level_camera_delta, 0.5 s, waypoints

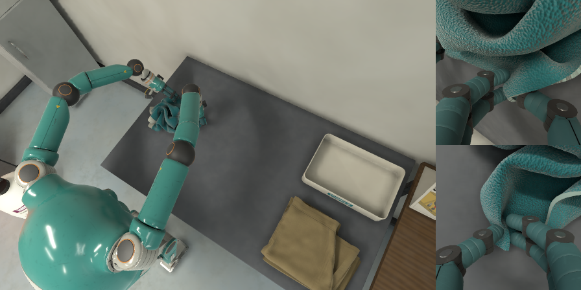R -198 1150 617, 0 100 1, -42 0 91, 4, tips 0 -14 146, 12 6 148, -12 9 147. L -327 1134 736, 56 81 -19, -64 56 53, 0, tips 0 7 147, 12 -6 148, -12 -6 148. Base. Camera 1170, -9 92 39, 99 10 0

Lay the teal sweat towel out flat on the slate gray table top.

R502490497502495496496t500520490i500481491m500481491 L496489498503497501501t500467477i500528484m500525485 B500500500
